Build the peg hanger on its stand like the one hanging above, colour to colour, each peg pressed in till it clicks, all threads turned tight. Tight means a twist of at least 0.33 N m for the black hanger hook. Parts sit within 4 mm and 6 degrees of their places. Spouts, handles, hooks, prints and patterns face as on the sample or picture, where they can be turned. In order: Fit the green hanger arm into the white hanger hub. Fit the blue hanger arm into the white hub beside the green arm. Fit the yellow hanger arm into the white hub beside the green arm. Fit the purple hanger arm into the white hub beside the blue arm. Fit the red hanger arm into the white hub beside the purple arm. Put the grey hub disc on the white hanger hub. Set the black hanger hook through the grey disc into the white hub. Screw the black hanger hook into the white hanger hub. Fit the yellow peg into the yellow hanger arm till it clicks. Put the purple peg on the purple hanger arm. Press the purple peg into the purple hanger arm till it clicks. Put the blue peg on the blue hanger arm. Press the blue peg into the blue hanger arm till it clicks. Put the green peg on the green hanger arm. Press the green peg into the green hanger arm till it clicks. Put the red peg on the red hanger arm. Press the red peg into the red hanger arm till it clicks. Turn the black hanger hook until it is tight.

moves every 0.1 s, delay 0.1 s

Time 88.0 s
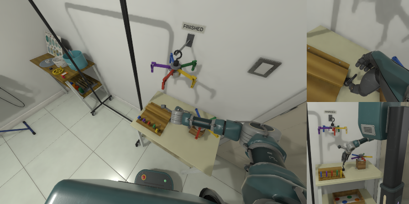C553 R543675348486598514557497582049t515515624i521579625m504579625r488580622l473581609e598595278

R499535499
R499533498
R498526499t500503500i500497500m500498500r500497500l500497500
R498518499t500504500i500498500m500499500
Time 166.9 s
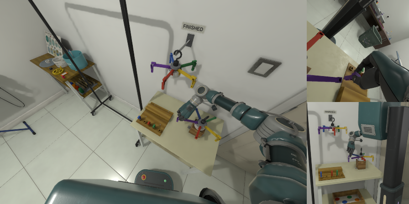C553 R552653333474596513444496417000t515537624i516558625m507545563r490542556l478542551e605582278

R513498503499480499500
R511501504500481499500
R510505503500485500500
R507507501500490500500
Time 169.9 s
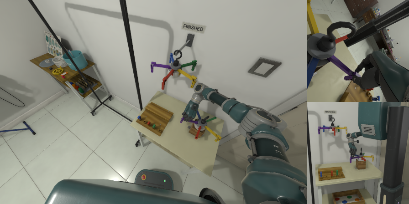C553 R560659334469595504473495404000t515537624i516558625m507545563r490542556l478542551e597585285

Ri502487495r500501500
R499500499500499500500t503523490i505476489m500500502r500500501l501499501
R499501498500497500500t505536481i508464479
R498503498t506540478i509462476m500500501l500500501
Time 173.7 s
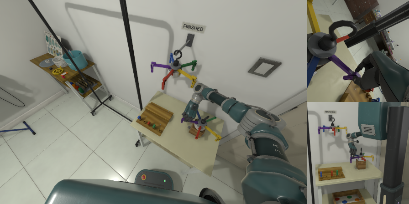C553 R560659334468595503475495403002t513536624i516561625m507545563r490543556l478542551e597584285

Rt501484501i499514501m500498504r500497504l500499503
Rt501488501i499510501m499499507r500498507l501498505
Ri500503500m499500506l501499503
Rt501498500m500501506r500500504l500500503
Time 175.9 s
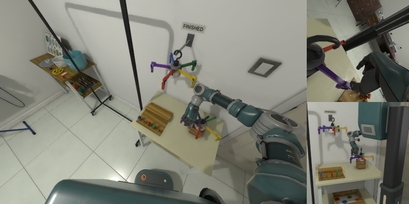C553 R557654327469595504479498402023t515520624i515573625m506543574r490540566l479539560e604582280

R498503500500504500500
R498505500500504500500
R498505499
R498506499
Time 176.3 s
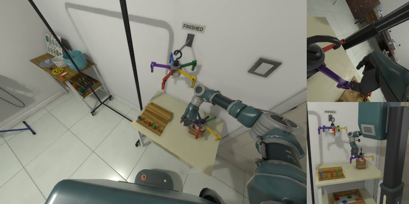C553 R557655327470595505475497403023t515520624i515573625m506543574r490540566l479539560e604583280

R497506499
R498506499
R499506499
R499507499
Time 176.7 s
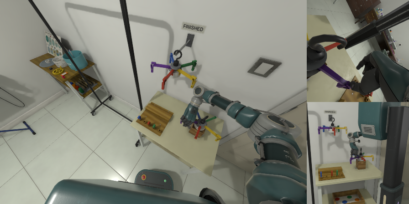C553 R557657328469595506475498403022t513521624i515573625m506543574r490540566l479539560e603584280

R499509499
R498510499t503499501
R498511498
R498512498t506498502
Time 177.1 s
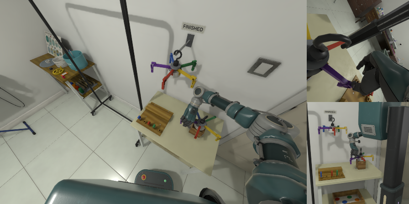C553 R557658329469595507475499403020t511523623i515573625m506543574r490540566l479539560e603585281

R498514497t507497502
R498516497t508496502
R498518497t510495502
R498520497t511495502
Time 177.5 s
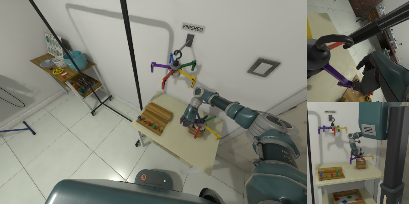C553 R558659329469595509475501403019t509524624i515573625m506543574r490540566l479539560e603585281

R498521497t513494502
R499500501499500500500t514493502
Rt516493502
Rt516493502
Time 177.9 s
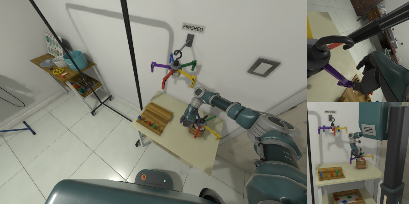C553 R557658329469594511475502403021t514522624i515573625m506543574r490540566l479539560e604585280

Rt512493501
R501505498
Rt510492500
R502501498
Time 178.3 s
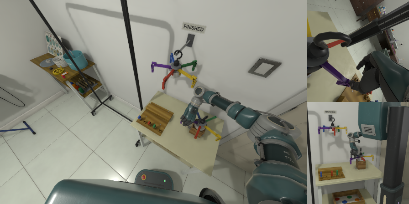C553 R557658329468594509475501403022t516521625i515573625m506543574r490540566l479539560e604585280

R503491498
R503484498
R500486498t503498500
R498493498t493503500
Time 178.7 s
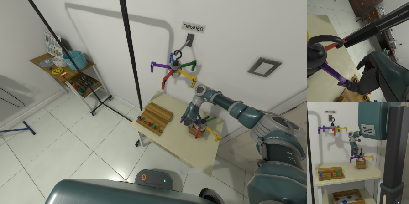C553 R558654328469595509475500403028t526515625i515573625m506543574r490540566l479539560e605583278

Rt490505500
hold
Rt496503500
hold
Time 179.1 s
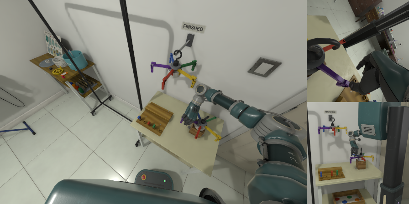C553 R558653328469595508475500403023t515520625i515573625m506543574r490540566l479539560e605583278

R498498499501501500500t499505500i500495500
R496495498501503500500t500506500
R493492497500507501500t500506500i500495500
R486494495500513502500t500504499i500496499
R480497494501518503500t501513497i502487497m500501499r500500498l500501498e510499488
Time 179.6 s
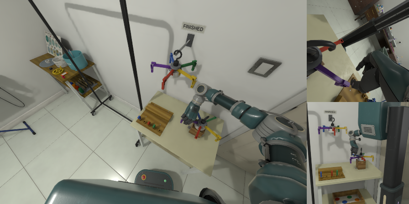C553 R556651328469594510468500405014t515526625i515568626m506543574r490540566l479539560e607583276

R475501495501520503500t500502500i500499500m500501501r500500501l501500500e509502486
R473503497501520503500t501507498i501494498m500500499r500500499l500500499
R469505499501520503500t499495501i499505501m500500501r500500501l500500501
R469506501502520503500
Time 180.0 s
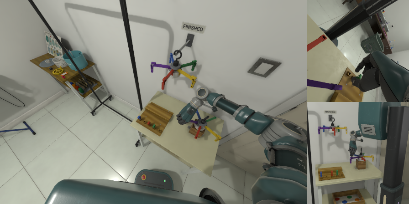C553 R546652327469593520444499417003t516534623i516560624m506544573r490540565l479539559e609585272

R468507502502520503500
R467507503503520503500
R465506505503520503500e498507497
R465506506503520502500
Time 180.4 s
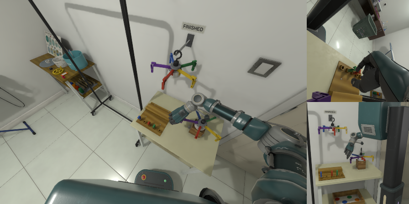C553 R534655329473591531423499436011t515529624i515565625m506544574r490540566l478539560e609588269

R465507508503520502500
R464508508503520502500
R464508509503520502500
R463507510504521501500
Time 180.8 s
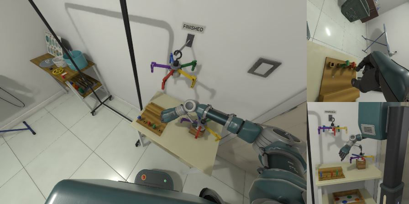C553 R520658333480589541408498460011t515528624i515565625m506544574r490540566l478539560e606592271

R462506510504521501500
R462506510504520501500
R461507510503520501500
R461507510504520501500
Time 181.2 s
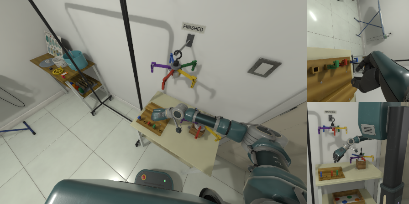C553 R506661337491587549401497487011t515528624i515565625m506544574r490540566l478539560e597599275

R461507511504520500500
R462508510504521500500
R463509510504521500500
R464510509504522499500
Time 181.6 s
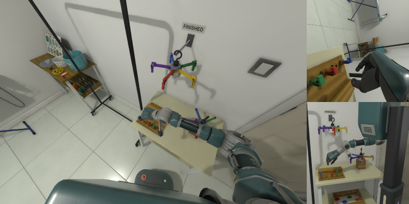C553 R491663342504585553401496514011t515528624i515565625m506544574r490540566l478539560e580616271

R465511509504521498500
R467514507504521498500
R471517505504520498500
R478518503503517498500
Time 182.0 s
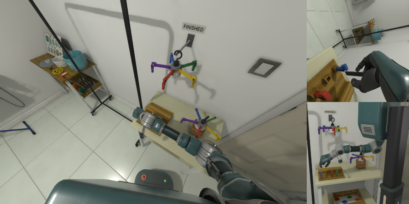C553 R478668346520582554409495541011t515528624i515565625m506544574r490540566l478539560e558628265

R487515501502512499500
R495511500501507499500
R499506499
hold
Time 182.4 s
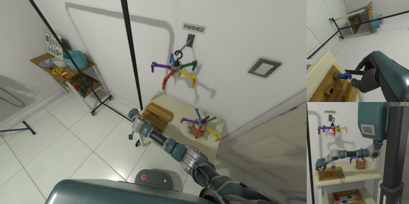C553 R474673346528581552416495554011t515528624i515565625m506544574r490540566l478539560e549630262

hold
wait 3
R500500500
R500501500
hold
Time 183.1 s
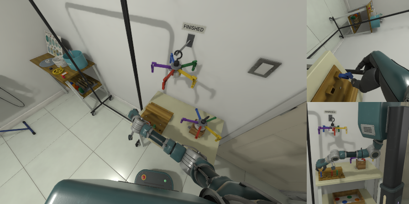C553 R474674346529580552416495554011t515528624i515565625m506544574r490540566l478539560e549630262

R500500499
hold
hold
R499505499
R499510498
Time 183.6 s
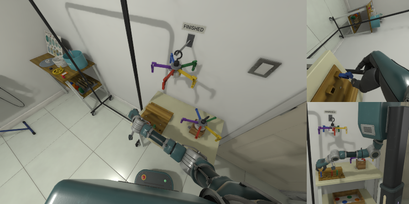C553 R474674347529580552416495554011t515528624i515565625m506544574r490540566l478539560e549630261

R499511498
R500508498t500503500i499499500
R500505499t500505500i500497500
Rt500505500
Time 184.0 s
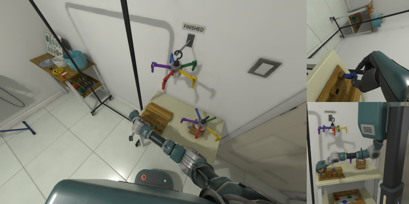C553 R474678346529580552416495554008t515531624i515564625m506544574r490540566l478539560e548631260

R499501500t500504500i500496500
Rt500504500i500496500
Rt500504500i500496500
Rt500504500i500496500
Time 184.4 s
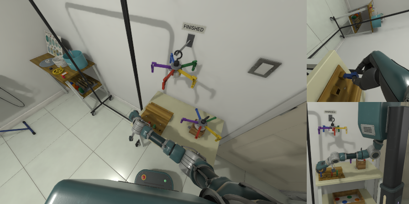C553 R474678346529580552416495554002t515535624i516560625m506544574r490540566l478539560e548631261

Rt500501499i500499499
Rt501505498i501495498m500500499r500500499l501500499
Rt501510497i502491497m500500497r500500497l501500497
R500494499t501511497i502490497
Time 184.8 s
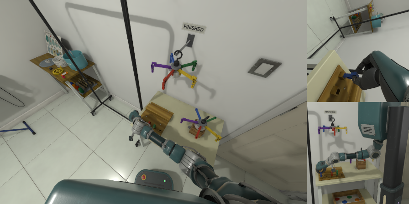C553 R474678346529580552416495554000t515537624i516559625m506544573r490540565l479539559e548631261

R500483499m500500497r500500497l501500497e505497506
R502475500i501490497m500500497r500500497e509496508
R506477501m500500497r500500497l500500498
R518480502500498500500m500500497r500500497l500500498
